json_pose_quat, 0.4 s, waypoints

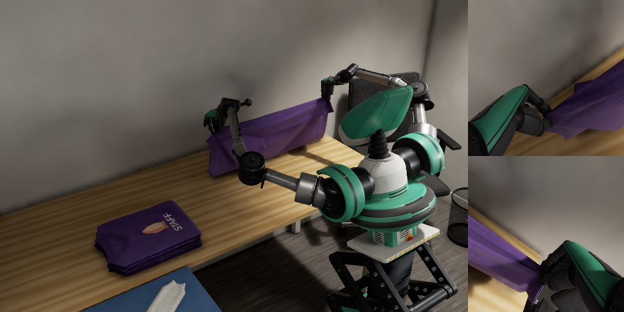R 736 -322 262, 19 1 -98, 98 0 19, 0, tips 16 37 125, 22 52 126, 2 50 125, -12 47 122, -27 49 110. L 746 283 263, 18 2 -98, -98 2 -18, 2, tips 17 -34 125, 22 -51 126, 9 -51 126, -12 -47 122, -28 -87 110. Base. Camera -885 1182 1209, 74 -44 -50, -53 -85 -4
{"right": {"position": [0.736, -0.322, 0.262], "rotation": [0.067, 0.704, 0.703, 0.071], "gripper": 0.000, "thumb": [0.016, 0.037, 0.125], "index": [0.022, 0.052, 0.126], "middle": [0.002, 0.050, 0.125], "ring": [-0.012, 0.047, 0.122], "little": [-0.027, 0.049, 0.110]}, "left": {"position": [0.746, 0.283, 0.263], "rotation": [0.071, -0.698, 0.710, -0.059], "gripper": 0.002, "thumb": [0.017, -0.034, 0.125], "index": [0.022, -0.051, 0.126], "middle": [0.009, -0.051, 0.126], "ring": [-0.012, -0.047, 0.122], "little": [-0.028, -0.087, 0.110]}, "base": [0.000, 0.000, 0.000]}

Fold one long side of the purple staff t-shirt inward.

{"right": {"position": [0.735, -0.322, 0.277], "rotation": [0.094, 0.704, 0.697, 0.093], "thumb": [0.021, 0.076, 0.105], "index": [0.018, 0.027, 0.114], "middle": [0.005, 0.039, 0.119]}, "left": {"position": [0.746, 0.284, 0.278], "rotation": [0.100, -0.695, 0.707, -0.083], "gripper": 0.000, "thumb": [0.020, -0.073, 0.105], "index": [0.018, -0.028, 0.115], "middle": [0.005, -0.038, 0.119], "little": [-0.028, -0.089, 0.110]}}
